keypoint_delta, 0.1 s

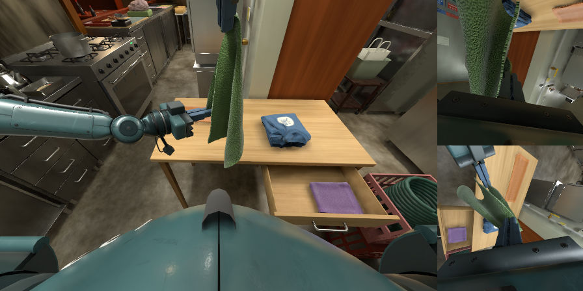R 12 48 339, 0 82 57, -46 -51 73, 3. L -34 261 360, 82 16 56, -56 0 83, 3. Base. Head 0 49. Camera 1346, 0 75 66, 100 0 0

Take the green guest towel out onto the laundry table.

R504500501497498503498504495 L495491500503509494498509502 B500500500 E500500
